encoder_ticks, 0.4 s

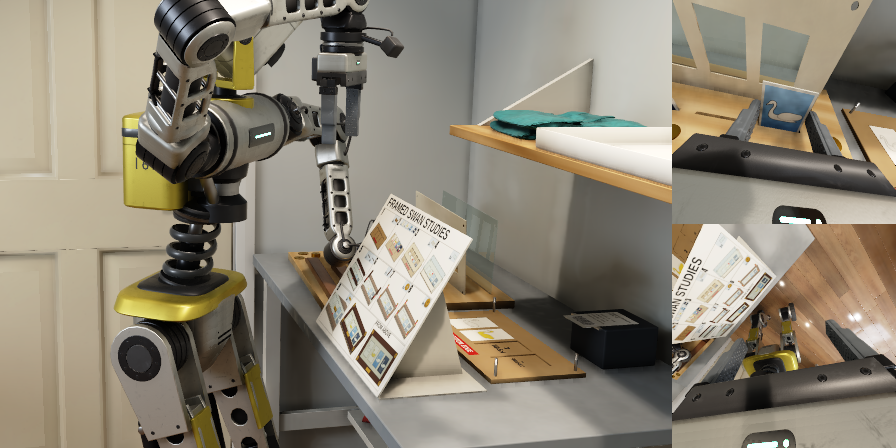R joints 147 43 -107 114 -44 97 -113, 303 -157 435, 0 0 -100, 0 -100 0, 110. L joints 28 86 -102 113 -49 -78 -32, 313 504 57, 84 47 -26, 49 -87 -1, 63. Torso joints 450. Base. Camera 743 -1606 600, -29 94 -20, 95 30 3
3723,2543,836,3340,1552,3152,761,110,2372,3028,884,3333,1496,1164,1685,63,450,0,0,2048

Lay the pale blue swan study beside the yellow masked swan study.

3723,2542,836,3340,1552,3152,761,110,2374,3111,897,3435,1495,1169,1655,59,450,0,0,2048
